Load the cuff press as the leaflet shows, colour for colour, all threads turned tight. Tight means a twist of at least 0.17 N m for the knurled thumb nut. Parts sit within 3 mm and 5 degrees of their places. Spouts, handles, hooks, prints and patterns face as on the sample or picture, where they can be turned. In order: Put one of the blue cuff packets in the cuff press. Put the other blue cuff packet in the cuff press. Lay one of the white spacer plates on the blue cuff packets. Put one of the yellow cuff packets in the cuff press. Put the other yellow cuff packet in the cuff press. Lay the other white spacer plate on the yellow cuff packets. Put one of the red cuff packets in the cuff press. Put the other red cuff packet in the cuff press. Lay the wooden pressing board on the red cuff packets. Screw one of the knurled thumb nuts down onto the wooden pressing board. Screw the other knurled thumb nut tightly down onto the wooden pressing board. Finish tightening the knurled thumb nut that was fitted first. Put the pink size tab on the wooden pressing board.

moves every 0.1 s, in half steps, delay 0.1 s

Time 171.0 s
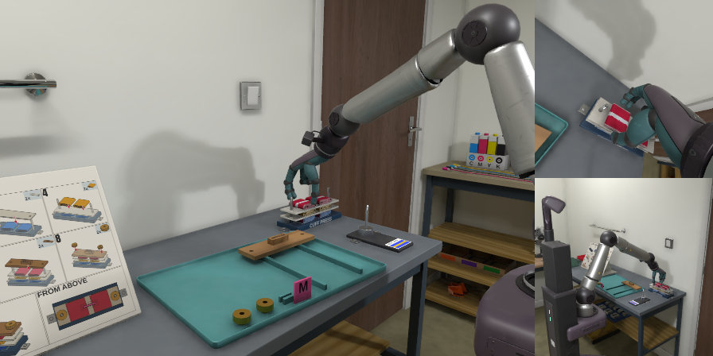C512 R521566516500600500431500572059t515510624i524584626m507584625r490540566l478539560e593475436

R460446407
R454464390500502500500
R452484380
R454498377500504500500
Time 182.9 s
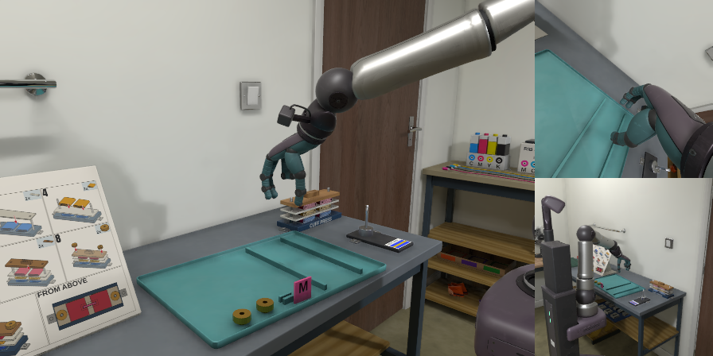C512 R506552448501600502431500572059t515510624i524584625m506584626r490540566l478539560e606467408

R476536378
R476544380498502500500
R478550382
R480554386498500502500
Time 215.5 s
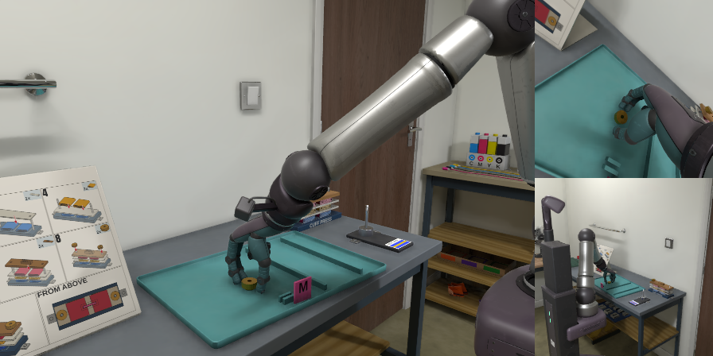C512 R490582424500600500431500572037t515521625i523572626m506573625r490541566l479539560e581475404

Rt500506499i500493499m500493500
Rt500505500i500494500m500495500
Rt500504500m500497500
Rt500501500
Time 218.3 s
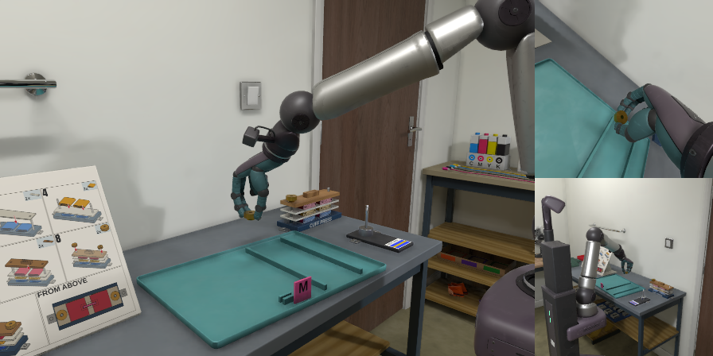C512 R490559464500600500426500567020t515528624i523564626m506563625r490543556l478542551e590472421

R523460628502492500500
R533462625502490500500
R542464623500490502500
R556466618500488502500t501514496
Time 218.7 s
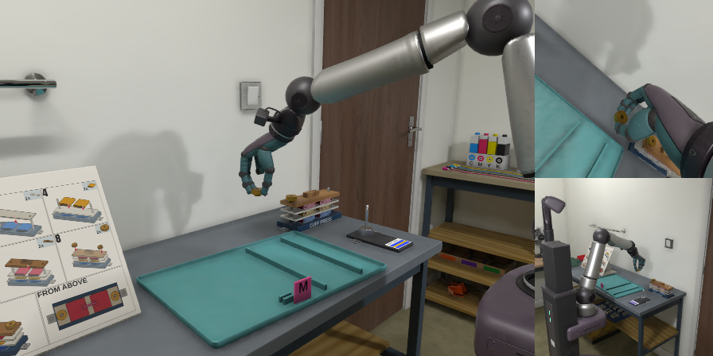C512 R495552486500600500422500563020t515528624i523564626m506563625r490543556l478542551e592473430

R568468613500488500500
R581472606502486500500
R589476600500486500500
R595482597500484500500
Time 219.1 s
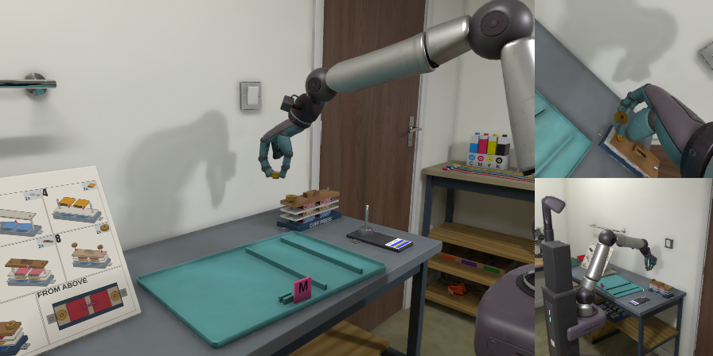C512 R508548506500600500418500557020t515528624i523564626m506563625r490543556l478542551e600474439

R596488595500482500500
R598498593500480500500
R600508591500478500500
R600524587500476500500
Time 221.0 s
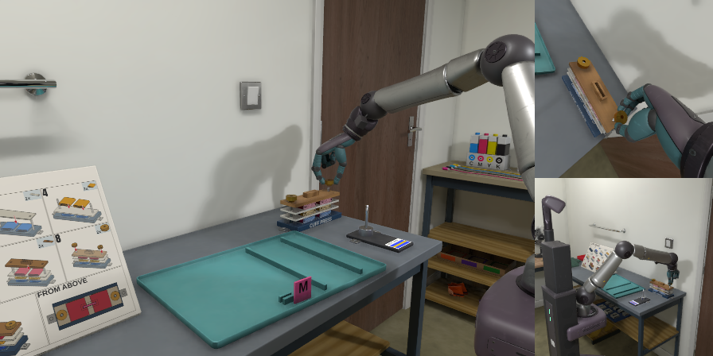C512 R542561537500600500404500528020t515528624i523564625m506563625r490543556l478542551e617485463

R502510498
R502510498
R502510498
R502510498
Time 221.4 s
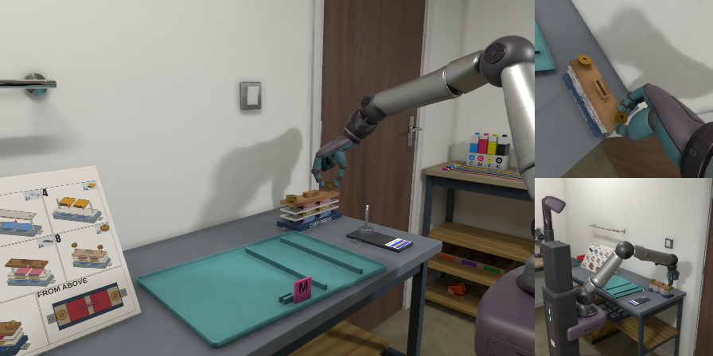C512 R542564537500600499404500528020t515528624i523564626m506563625r490543556l478542551e617486463

R502508500t500514496
hold
R502500500
hold
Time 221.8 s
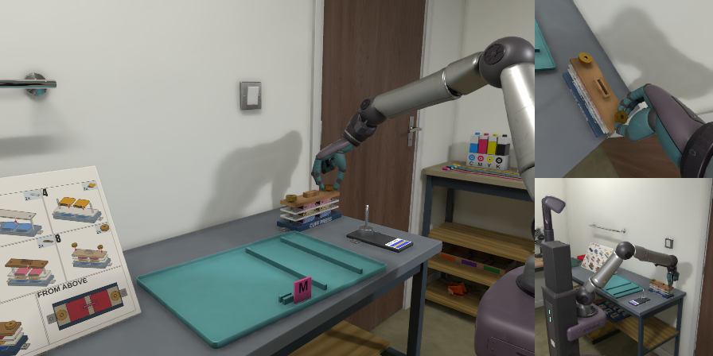C512 R542565537500600500404500528022t515527624i524564626m506564625r490543556l478542551e617486464

hold
Rt500507499i499496499m500497499
R500500500t500501500i500499500m500499500
Rt500498500i500502500m500502500
Rt500496500i500504500m500504500
Rt500491500i500511500m500511500r500499502l500499501
Rt500491500i500511500r500496504l501498505
Rt500495500i500506500r500499505l500499503
Rt500499500m500502500r500497505l501499506
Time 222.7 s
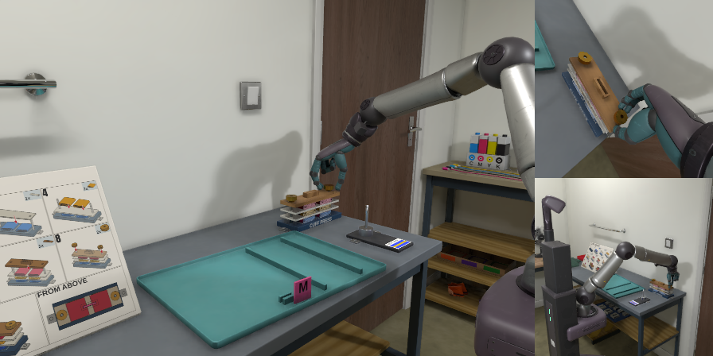C512 R542565537500600499404500528040t515519624i524575626m506574625r490541559l478540554e617486464

Rt500501500r500500506l501499504
hold
R498500500l500500502
R490502501l500500501
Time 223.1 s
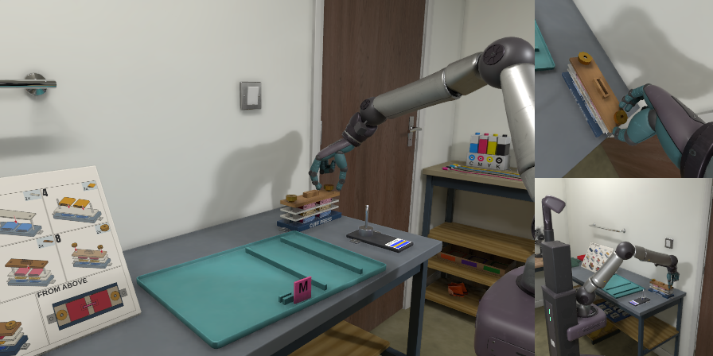C512 R542565537500600499404500528040t515519624i523575626m506575625r490540565l479539558e617486464

R480504497r500500501
R469504488
R461502483
R457500487t501503500
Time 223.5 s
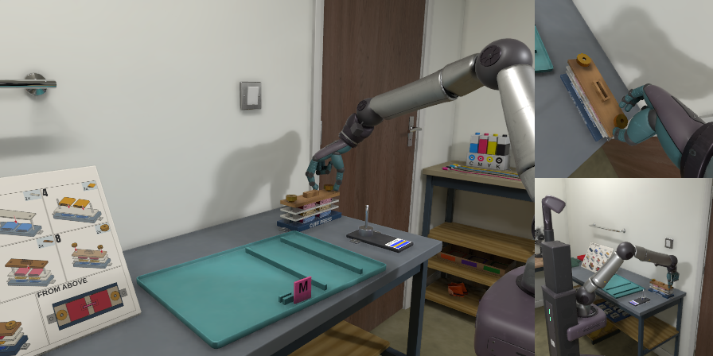C512 R539566537500600499404500528045t513515625i523575626m506575625r490540566l479539559e615487464

R458500501t502508500
R465500518t500512500
R480498533t497514499
R499500538t495510499
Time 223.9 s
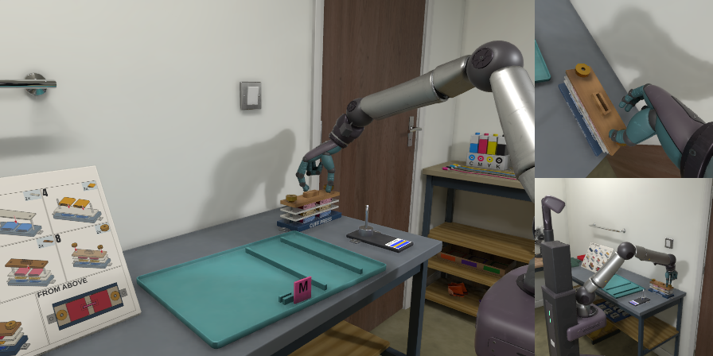C512 R532566537500600499404501528042t519517625i523575626m506575625r490540566l479539559e610489467

R518500535t494506499
R530500526t495501499
R537498509t496497500
R539498493t497493500
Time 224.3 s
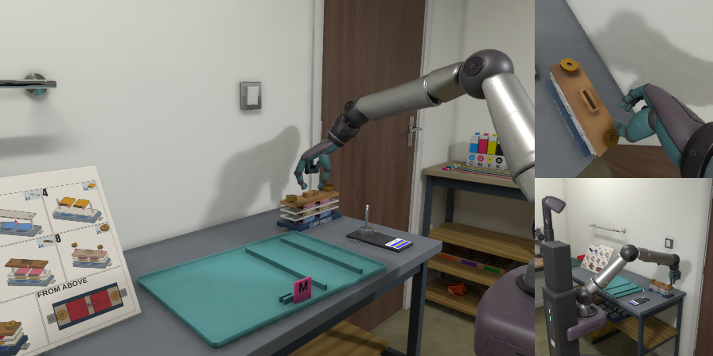C512 R534566543500600499404500528030t514529623i523575626m506575625r490540566l479539559e611491469

R534498476t499491501
R518498465t501490501
R501500460t505491502
R481498461t507494501
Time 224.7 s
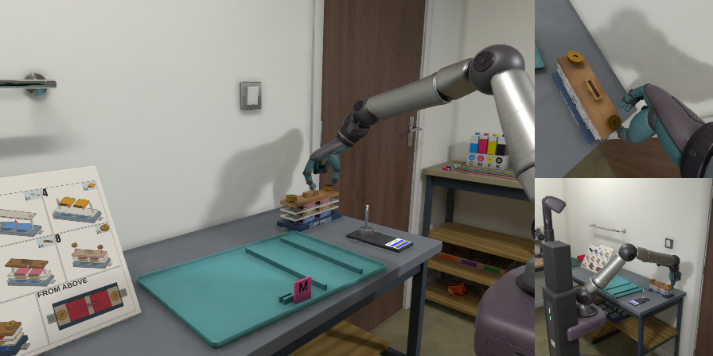C512 R539566540500600500404500528040t508520623i523575626m506575625r490540566l479539559e615488466

R468500472t509498501
R461498487t509504500
R461500507t507509500
R470498524t503512500
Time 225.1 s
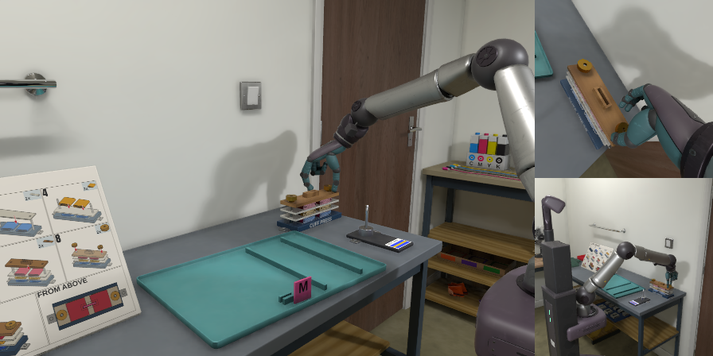C512 R534566536500600499404501528051t518509625i523575626m506575625r490540566l479539559e612488465

R486498533t498513500
R505498538t495511499
R524500532t493507499
R537500521t491502500
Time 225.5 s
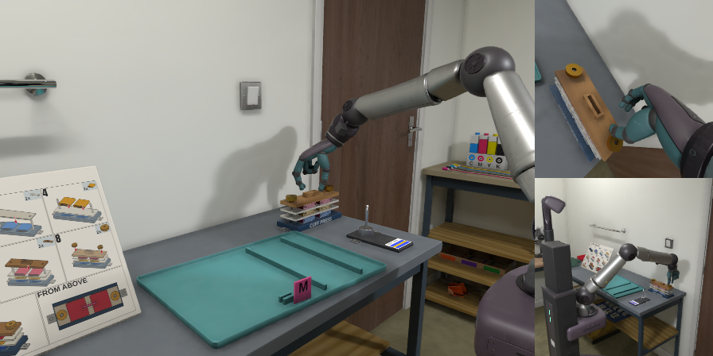C512 R531566541500600499404500528034t522525624i523575626m506575625r490540566l479539559e610491469

R542500503t492496501
R539500487t494491501
R528500472t497488502
R511500461t501488501
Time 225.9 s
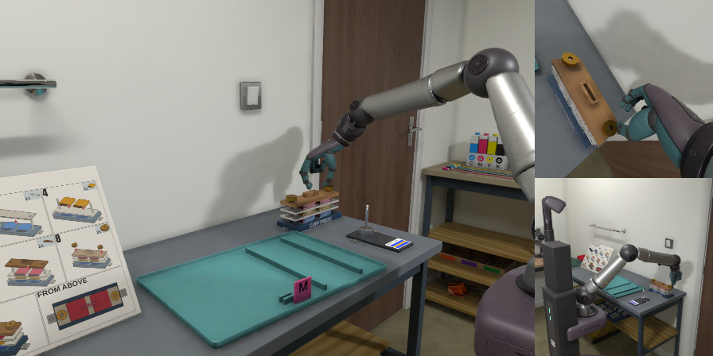C512 R538566542500600500404500528032t510528623i523575626m506575625r490540566l479539559e614489467

R493500459t504490501
R476500464t507494501
R465498480t509500501
R458498495t510505501
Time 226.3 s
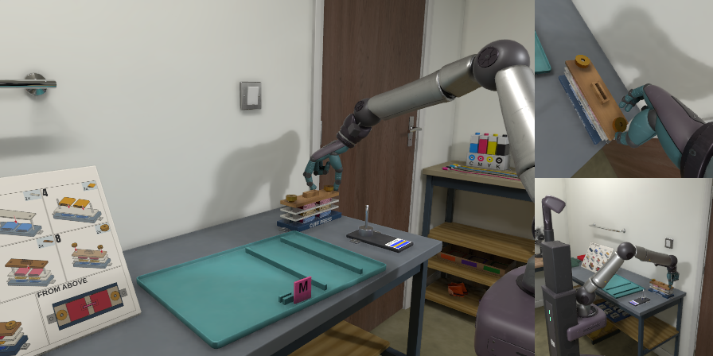C512 R537566537500600500404500528050t509509624i523575626m506575625r490540566l479539559e614487464

R463498513t507511500
R476498528t502514499
R486498533t497515499
R486496527t494510499
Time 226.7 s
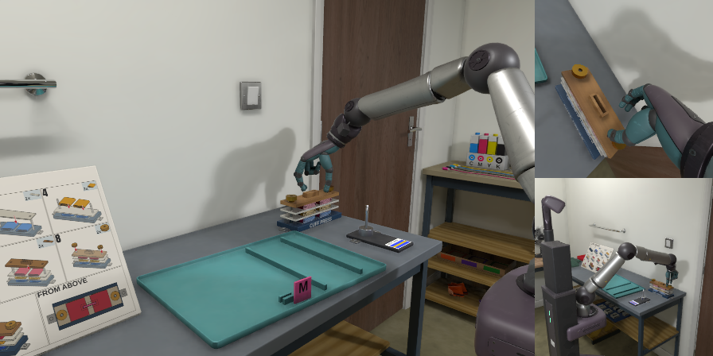C512 R531566538500600499404500528042t524518624i523575626m506575625r490540566l479539559e609490467

R496496524t492505500
R518496527t495499500
R544496525t497496501
R561498510
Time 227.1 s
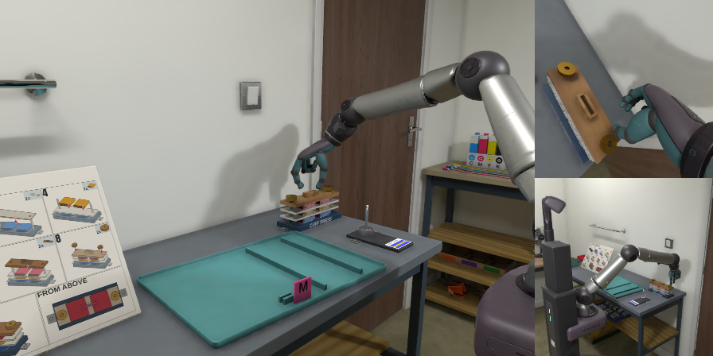C512 R532566544500600500404500528036t516523624i523575626m506575625r490540566l479539559e610493470

R560498480t500497500
R547500453e546464467
R530500448
R514500465
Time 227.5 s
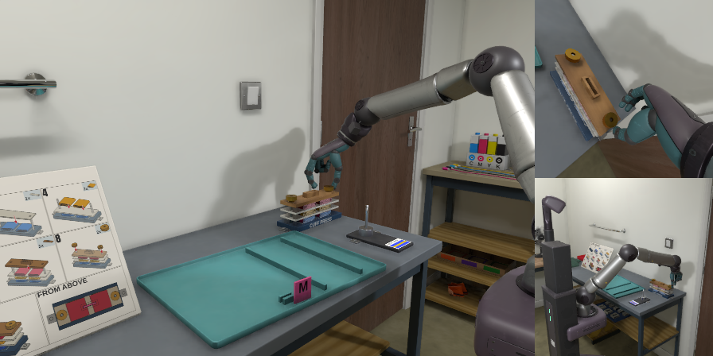C512 R541566540500600500404500528040t515520624i523575626m506575625r490540566l479539559e617487465

hold
R502500496500500500500
hold
hold
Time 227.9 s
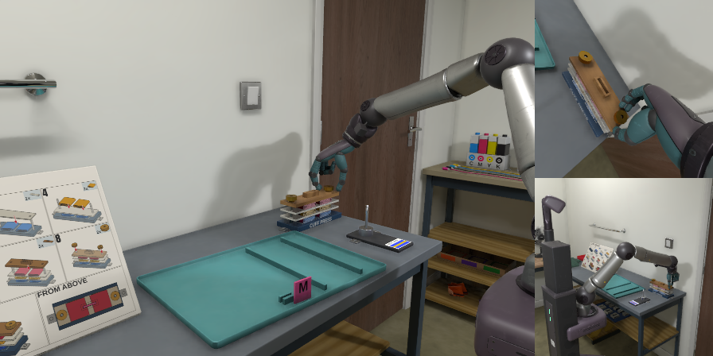C512 R542566537500600500404500528040t515520624i523575626m506575625r490540566l479539559e618486464

Rt500512500i500487500m500488500
hold
Rt500511500i500486499m500487499
Rt500504500i500497499m500494499
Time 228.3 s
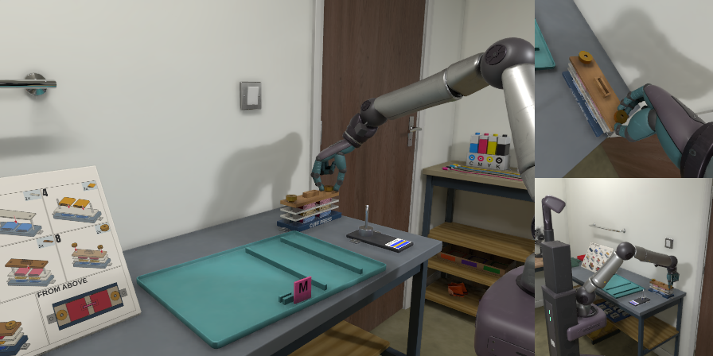C512 R542566537500600500404500528022t515527625i524565626m506564626r490540566l479539559e618486464

Rt501506498i499494498m500497498
Rt502517495i498490497m500493497r500500497l500500498
Rt503527490i498484495m500488495
R500498498t503528489i498483494m500487494l501500497
R500498498500508500500t503529489i497482494m499487494r500500497
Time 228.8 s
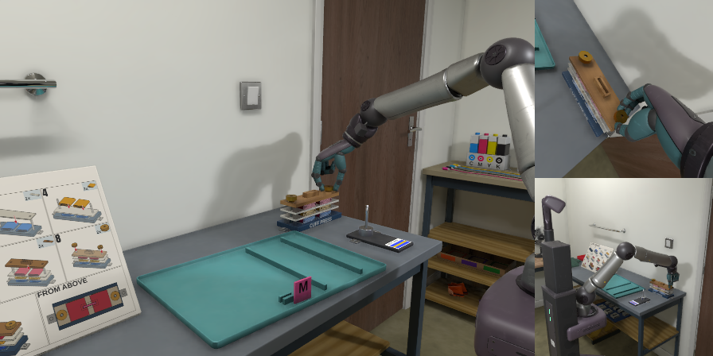C512 R543566537500600500404500528019t515529624i525564626m506563625r490540563l479539557e618486464

R500498498500524500500l501501498
R500498498500536500500t504525491i497484495m499489495r500500497l501501498
R500496498502544500500t505520494i498487496m500492497r500500497l500500498
R500498498502546500500l500500498
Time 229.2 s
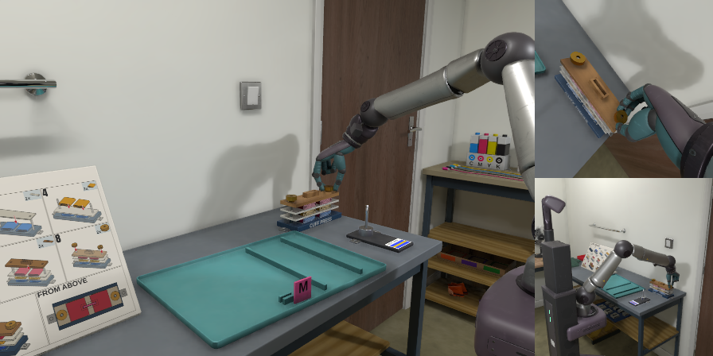C512 R542566537500600500412500548019t513529624i525563626m505563625r490540560l479540554e616483460

R500498498502546500500r500501497l500500498
R500498498500546500500t505521493l500501498
R500498500500544500500t506523492i497487496m500490496
R500498500500546500500r499501498l500501499
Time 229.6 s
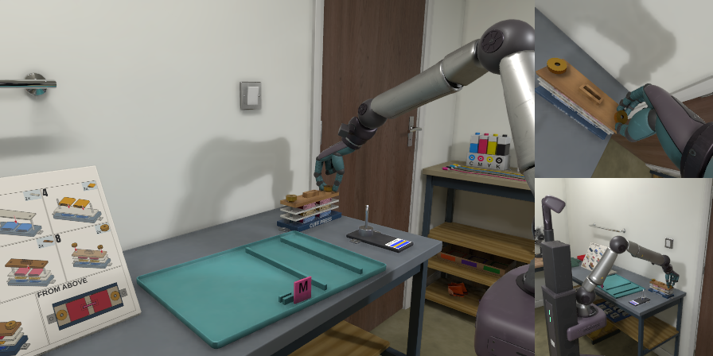C512 R542566537500600500427500568019t514529624i525563626m506563625r491541557l479541552e609479453

R500496500500546500500t505521493i497488496m500491496l500501499
R500496498500546500500t505525492i497487496m500490496r499501499
R500498498500546500500t506527490i497485495m500489495r500502499
R500498498502546498500t506530488i497484494m500487494
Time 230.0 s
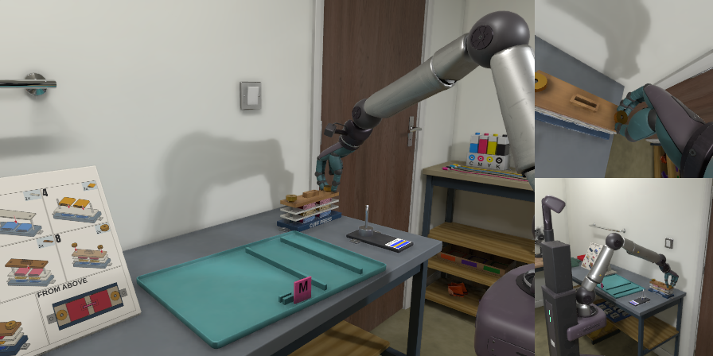C512 R542566537499600499449500586019t514528624i524563626m506563625r490542556l478542551e600477446

R500498498502546498500
R500496500500544498500
R500498500500546500500t507529488
R500498500500546500500
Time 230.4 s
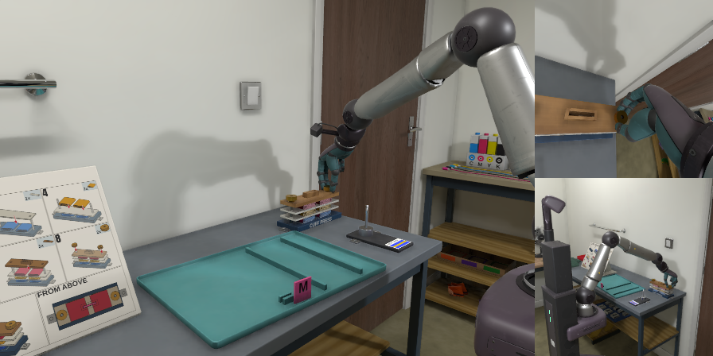C512 R542566537500600500474500597019t513529624i524562626m507563625r490543556l478542551e590477440

R500496498500546500500
R500496500500546500500
R500498500500546500500
R500498500500546500500t508530488
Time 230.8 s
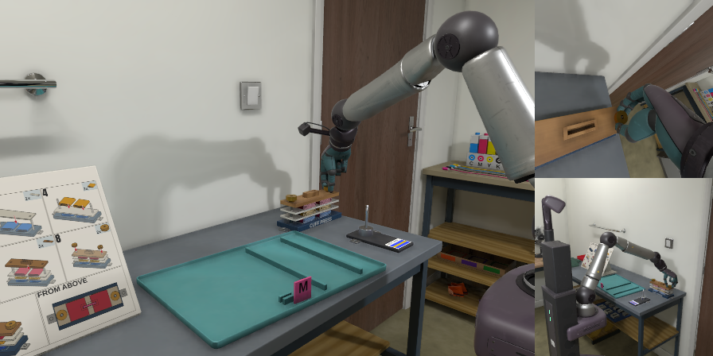C512 R542566537499600500502500600019t513529624i524562626m507563625r490543556l478542551e581480436

R500498500500546498500
R500496500500546498500
R500496500500546500500
R500498500500546500500t509530488
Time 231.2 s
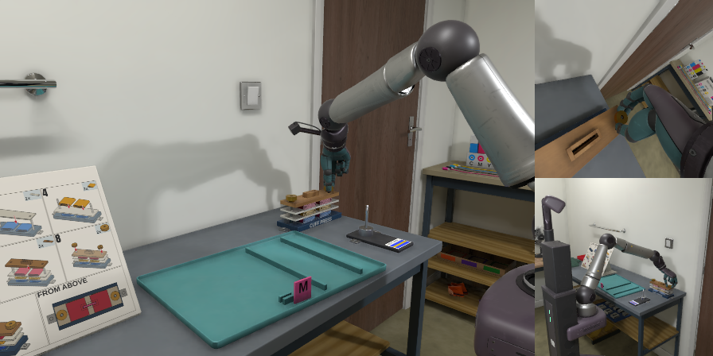C512 R542566537500600500530500595019t513529624i524562626m507563625r490543556l478542551e573484434

R500498500500546500500
R500498500498538500500
hold
Rt510530488m498486494
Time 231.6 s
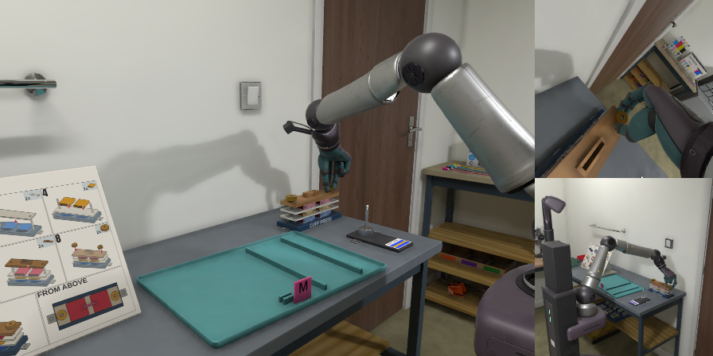C512 R542566537500600500551500586019t513529624i524562626m507563625r490543556l478542551e567489435

R500496500500502500500
hold
hold
Rt506516496i499492498m500493498
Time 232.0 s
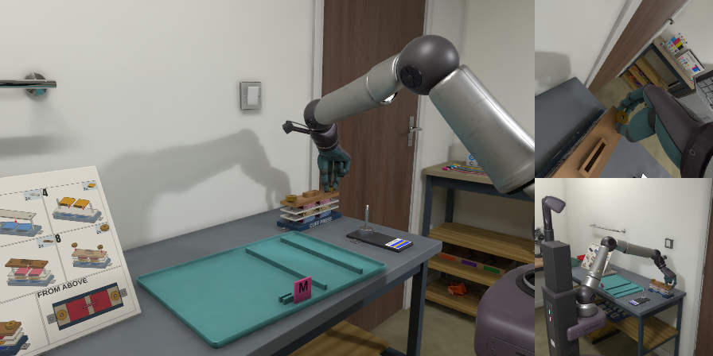C512 R542566537500600500551500586019t513529624i524562626m505563625r490543556l478542551e567489435

Rt499500500i501500500m501500500
Rt500498500i500502500m500502500
Rt501496500i499504500m500504500
Rt502493499i500509499m500507499r500499502l500499501
R502500498t502494500i500508499m501508499r500496504l500499503
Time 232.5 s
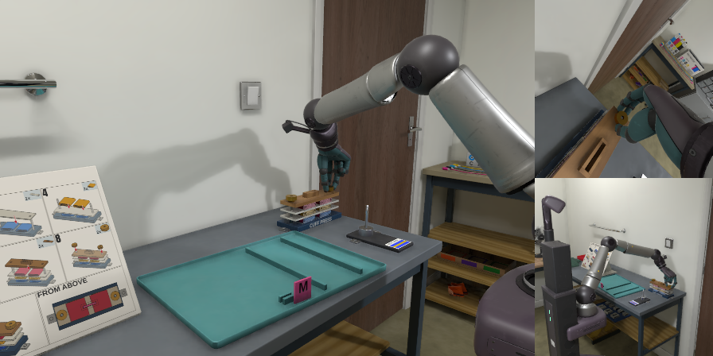C512 R542565537500600500551500586028t513524624i524567626m505567626r490543556l478542551e567489435

Rt501498501i500505500m501504500r500499505l500499503
Ri500501500r500499503l501499506
R502500500500494500500t501502500r500500506l501499505
R502500500500480500500i500499500
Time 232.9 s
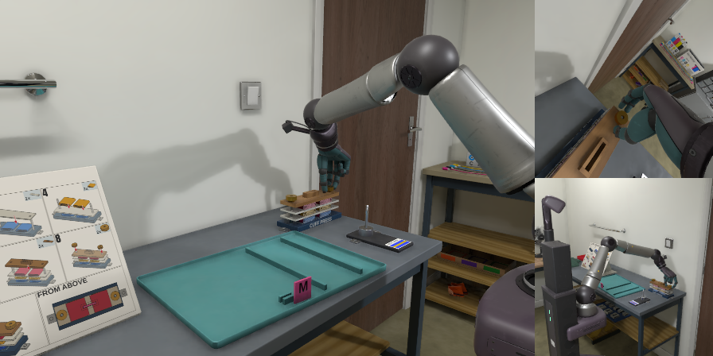C512 R542566537500600500550500587034t515522625i524572625m506571626r490541563l479540558e567489435

R502498500500458500500r500499504l500499502
R504498498500436500500r500500502
R504498498500418500500
R502498498500410500500
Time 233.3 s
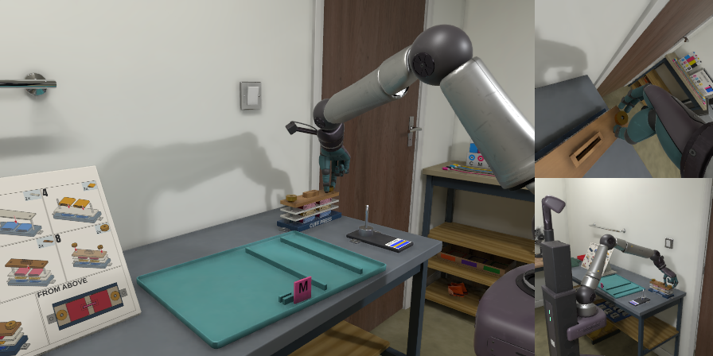C512 R542566537500600500519500598033t515523624i524571625m506571626r490540566l478539559e575483434

R502498500500408502500
R502498500500408502500
R502498500500408502500
R502498500500408502500
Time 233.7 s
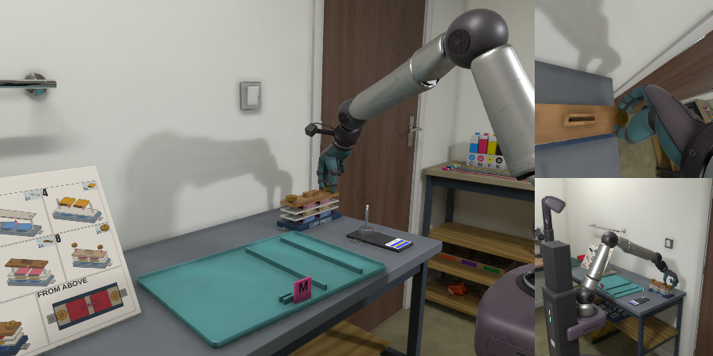C512 R542566537501600499463501593033t515523624i524571625m506571626r490540566l478539559e593477442

R502498500500408502500
R502498500500408502500
R500498498500408502500
R500498498500406502500
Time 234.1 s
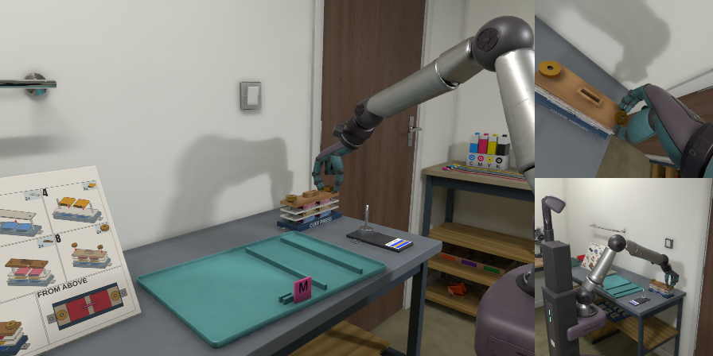C512 R542566537501600500419501559033t515523624i524571625m506571626r490540566l478539559e611480455

R502498500500424504500
R504498500498454504500
R502498498498482502500
hold
